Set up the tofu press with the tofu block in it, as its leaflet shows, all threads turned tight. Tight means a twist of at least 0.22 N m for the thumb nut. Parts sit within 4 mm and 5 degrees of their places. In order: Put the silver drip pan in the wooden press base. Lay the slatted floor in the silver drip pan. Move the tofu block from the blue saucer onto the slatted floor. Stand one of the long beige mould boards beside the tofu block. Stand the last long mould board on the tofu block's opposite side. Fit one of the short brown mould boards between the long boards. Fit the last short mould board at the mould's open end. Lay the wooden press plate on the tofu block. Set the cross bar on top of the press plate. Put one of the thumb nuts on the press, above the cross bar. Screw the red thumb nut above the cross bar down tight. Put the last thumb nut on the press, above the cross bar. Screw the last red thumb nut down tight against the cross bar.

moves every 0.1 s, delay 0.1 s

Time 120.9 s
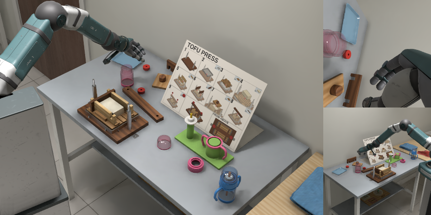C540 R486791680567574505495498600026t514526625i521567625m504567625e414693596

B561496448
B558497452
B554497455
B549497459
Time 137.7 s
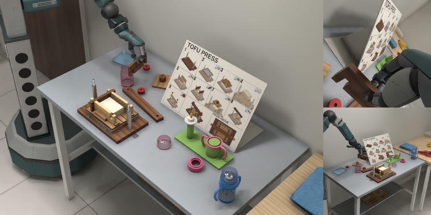C540 R477794675506597478583483446007t515536624i521557625m504559624e404682739

R497500488500502500500
R494501475500503501500
R491502464500505501500
R489502457500506501500
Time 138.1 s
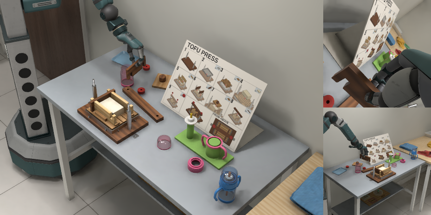C540 R475794665504598478580484442007t515536624i521557625m504559624e403685735

R488501454500506501500
R488502454500505502500
R488502453500505502500
R488502453500505501500
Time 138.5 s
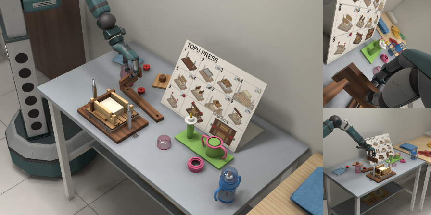C540 R470795643500598479575486435007t515536624i521557625m504559624e402693726

R488502453500505501500
R487502454500505501500
R487502454500505501500
R489502457500504501500
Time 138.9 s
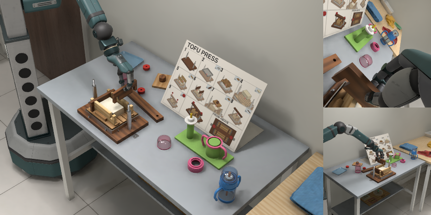C540 R465796623496598480570488430007t515536624i521557625m504559624e400706717

R491504467499503501500
R494505479499502500500i500492498m500495498
R497504491
hold
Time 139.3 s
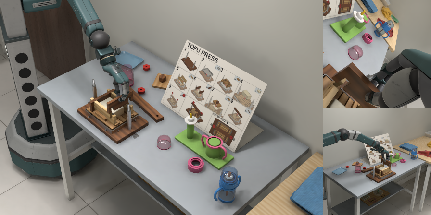C540 R463798616495598480569489428008t515536624i521558625m504559624e399716713

hold
R500499500
R500501500
R500509500
R500516501499501499500
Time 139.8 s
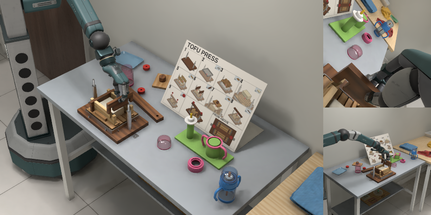C540 R463799615496598480569488428008t515536624i521558625m504559624e399717713

R500517501
R500514500
R500511500500500500500
R500509500
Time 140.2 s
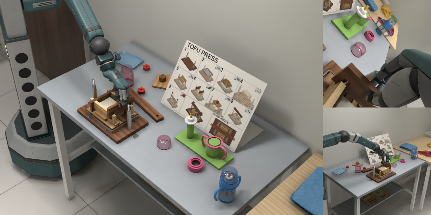C540 R463806615496598479568487428008t515536624i521558625m504559624e399720712

R501505500
hold
hold
hold
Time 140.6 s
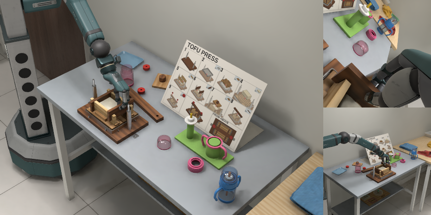C540 R463808615497598479568487428008t515536624i521558625m504559624e400722712

R499505500
R499511500
R500513500
R501510500
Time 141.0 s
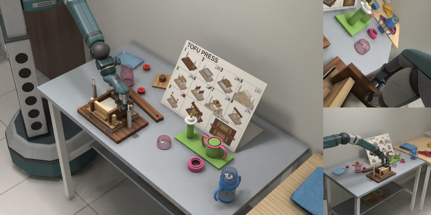C540 R463811615496598479568487428008t515536624i521558625m504559624e400724712

R500505501
hold
R500501500
hold
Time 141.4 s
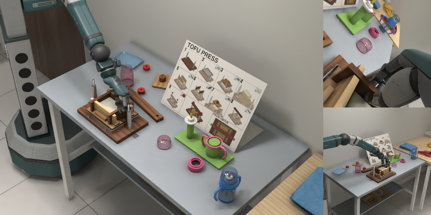C540 R463813615496598479568487428007t515536624i521558625m504559624e400725712

hold
R500499500t501511497i500494498m500496499
Rt500504499i500498499m500499499
R501498500t500499500i500501500m500501500
R501497500t500497500i500503500m500503500
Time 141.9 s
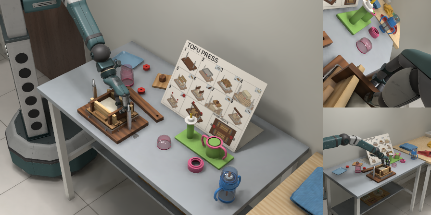C540 R463812615496598479568487428010t515535625i522558625m504560625e400726712

Rt500497500i500503500m500504500
Ri500503500m500502500
Rm500499500
Rt500499500i500502500m500499500
R500498500
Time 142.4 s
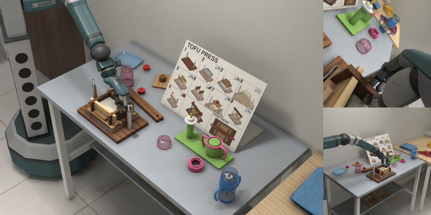C540 R463812615497598479568487428015t515532624i521562625m504562625e400725712

R501487502m500501500
R503476506t500494500i500505500m500506501
R511476520502498500500t500483500i500516500m500516501
R519483534503497499500m500516501
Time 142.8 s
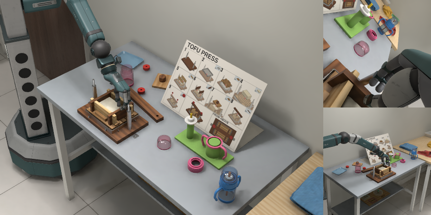C540 R464805617497598479568487428022t515528625i522565625m504565625e401717714

R524491543504497499500
R527496547504496499500
R528498548504496500500
R528499548504496500500
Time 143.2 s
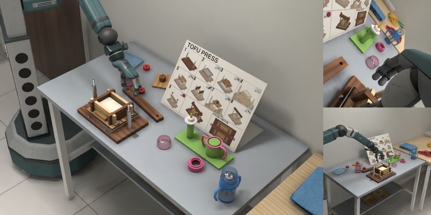C540 R475802636499599484572490431049t515515624i522579625m504579626e405706721

R528502548505496500500
R528506548505495500500
R527512547504495500500
R527517546504495500500
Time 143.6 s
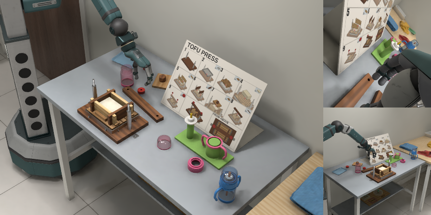C540 R486803657500600491577494436050t515514624i522579625m504579626e411702729

R527520545504496500500
R527520545504496500500
R527519545504495500500
R525519544503495500500
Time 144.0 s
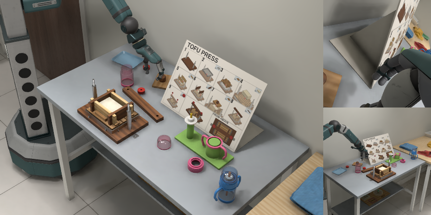C540 R497812676501600496581498441050t515514624i522579625m504579626e418705735

R521516536503496500500
R515511526
R508505514501499500500
R503501506
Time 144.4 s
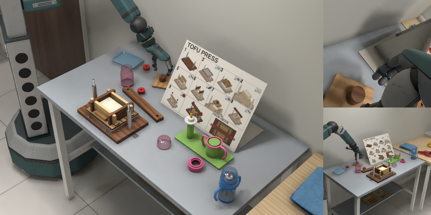C540 R505818690500600500584500445050t515514624i522579625m504579626e422708739

hold
R500500500500500500500
R500501500
R500506500
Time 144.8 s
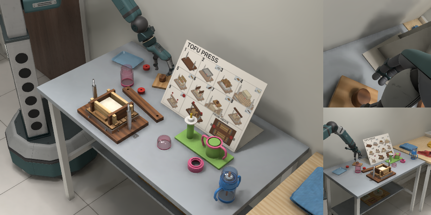C540 R505818691500600500584500446050t515514624i522579625m504579626e422708739

R500511500
R500515500
R500517499t500507500i500495500m500494500
R500515500
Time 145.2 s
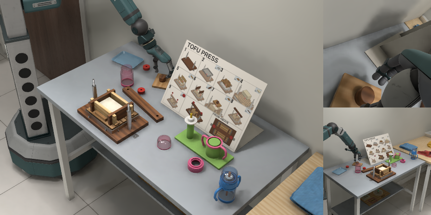C540 R505823691500600500584500446049t515515624i522579625m504579626e424713739

R500513500i500495500m500494500
R500507500t500505500i500495500m500494500
Rt500504500i500495500m500494500
Rt500504500i500495500m500494500
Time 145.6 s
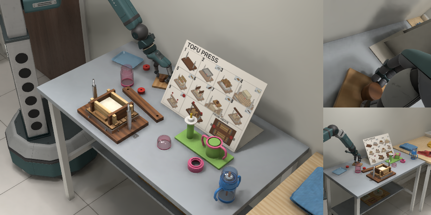C540 R505828691500600500584500446034t515522625i522572626m504570626e424715738

Rt500504500i500494500m500494500
Rt500505500i500494500m500494500
Rt500500499i500494500m500499499
Rt500505499i499498499m500497499
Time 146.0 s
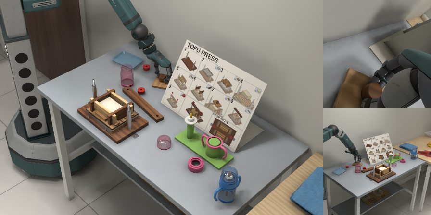C540 R505828691500600500584500446027t515524625i522566626m504565627e424715738

Rt501511497i499495498m500496498
R500498500t501515497i499495498m500495498
R498486500t501513497i500494498
R495473499500501500500
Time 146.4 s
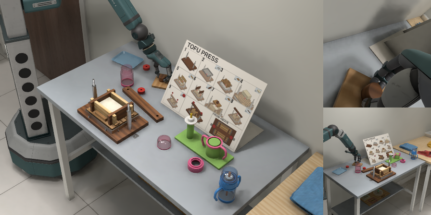C540 R505827691500600500584500446025t515525624i521566625m504565626e424713738

R485465498500502500500i500493498
R475461497500503500500t501513497
R469459496500503501500t501515496i499492498m501494498
R467459496500504501500t501516496i499491498
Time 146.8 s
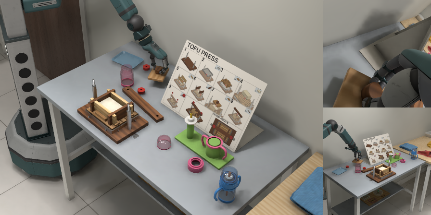C540 R497812690501600500582499443025t515526624i521565625m504565626e417696740

R466460495500504501500m500493498
R465460495500504501500
R464461495501505501500
R462465495501505501500
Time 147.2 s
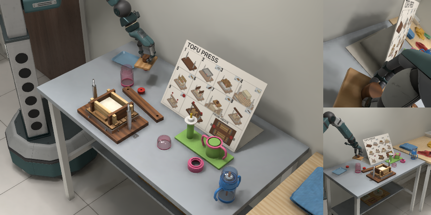C540 R483794687501600500579499438024t515526624i521565625m503565626e405680743

R457475493500506500500
R452486492500507500500
R448495492501508501500
R447499492501508501500
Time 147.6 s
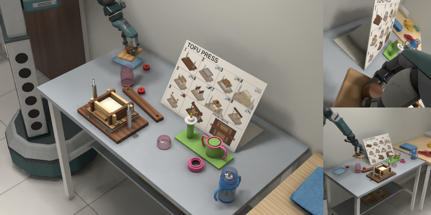C540 R464785685501600500572499431024t515526624i521565625m503565626e393670745

R447501492500509501500
R447501492500509500500
R446501492500509500500
R447500492500510501500
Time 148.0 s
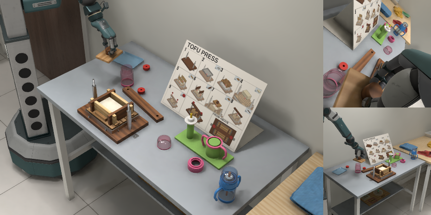C540 R441785682501600500562500422024t515526624i521565625m503565626e384665746

R447501491500510501500
R449501491500510501500
R458500493500509501500
R470500495500506500500
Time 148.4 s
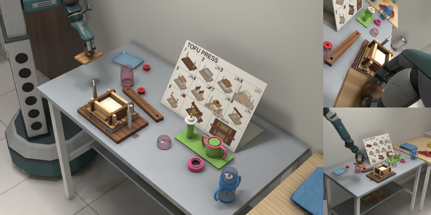C540 R420786678500600500550500413024t515526624i521565625m503565626e375662746

R483500497500503501500t500516496
hold
hold
hold
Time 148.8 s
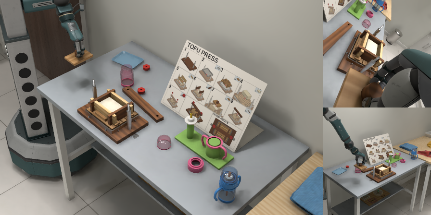C540 R414786678500600500546500411024t515526624i521565625m503565626e374661746

B500500501
B498500503
B495500507
B491500511
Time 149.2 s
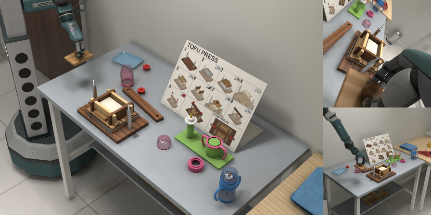C540 R414786678500600500547500412024t515526624i521565625m503565626e373661746

B487500516
B483500521
B480500526
B476499530
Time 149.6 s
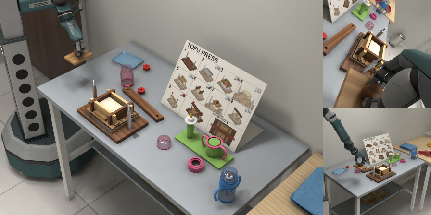C540 R413786679500600500552500415024t515526624i521565625m503565626e369661745

B472499534
B469499537
R500500500 B466499541
B462498546
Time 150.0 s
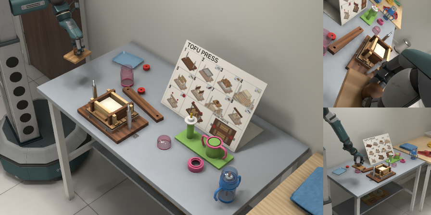C540 R412786683500600500562500421024t515526624i521565625m503565626e360661743

B459498550
B456498553
B454498556
B450497561
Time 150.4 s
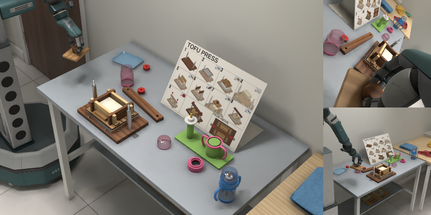C540 R410786687500600500573500432024t515526624i521565625m503565626e349661738

B448497564
B445496566
B443496568
R501500501 B441496571
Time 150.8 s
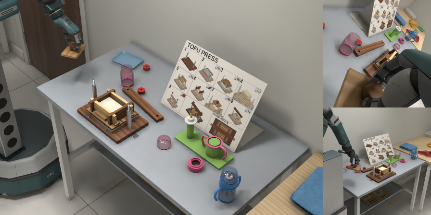C540 R405786692500600500587500451024t515526624i521565625m503565626e336661730

B439496572
B437495576
B435495579
B434495580
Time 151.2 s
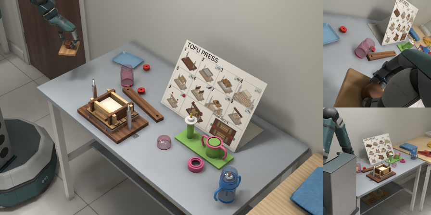C540 R400786696500600500595500470024t515526624i521565625m503565626e323661717

B433495580
B431494583
B429494585
B429494584
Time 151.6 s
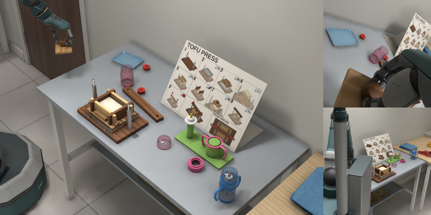C540 R392786699500600500600500495024t515526624i521565625m503565626e313661700

B429494584
R500500501500500500500 B429494585
B430493585
B429493586
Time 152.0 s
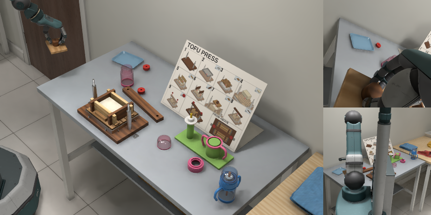C540 R383786700500600500598500521024t515526624i521565625m503565626e307661680

B429493584
B429494583
R501500501 B430494583
B431494582
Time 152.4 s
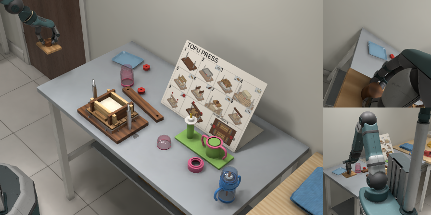C540 R375786699500600500589500546024t515526624i521565625m503565626e307661659

B432494581
B434494578
B435494575
B436495573
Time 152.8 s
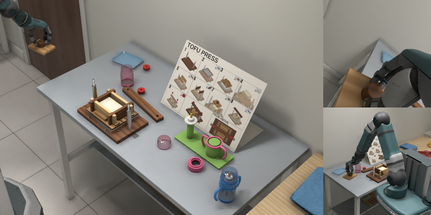C540 R368786696500600500575500567024t515526624i521565625m503565626e311661640

B438495570
B441495568
B443496565
B445496560
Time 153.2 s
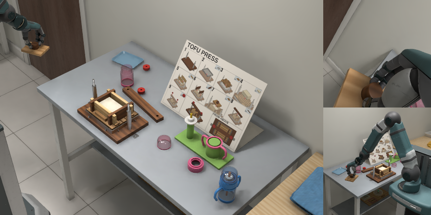C540 R362786691500600500558500582024t515526624i521565625m503565626e320661624

R501500500 B448497558
B450497556
B453497553
B455498550
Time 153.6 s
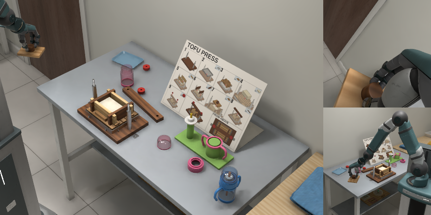C540 R358786686500600500539500592024t515526624i521565625m503565626e329661613

B458498544
B462498541
B465499538
B468499533
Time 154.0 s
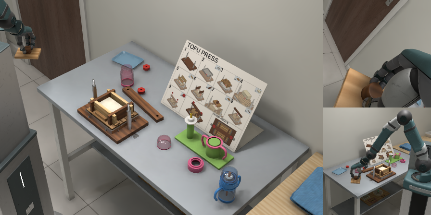C540 R357786683500600500528500596024t515526624i521565625m503565626e338661606

B471499531
B475500527
R500500500 B479500521
B482500519
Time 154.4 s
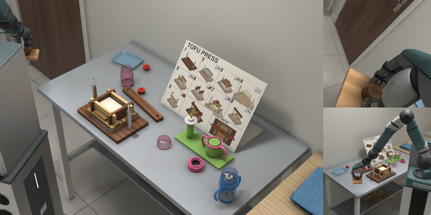C540 R356786680500600500519500598024t515526624i521565625m503565626e345661602

B486500517
B489500512
B493500509
R500499500t499515496i500490497m501493497
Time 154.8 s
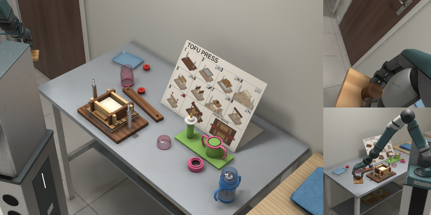C540 R357786679500600500515500599024t515526624i521565625m503565626e348661600

B500500500
B500500492
R500500500 B500500480
R501500500t502516496i499491497 B500500468
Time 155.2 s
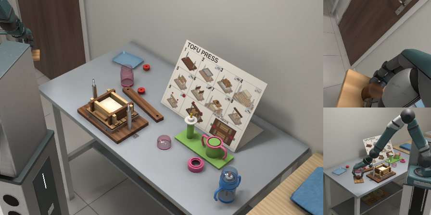C540 R360786679500600500518500598024t513526624i522565625m504565626e349661600

R501500500500501500500 B500500458
B500500450
B500500442
R500500500500500500500 B500500434
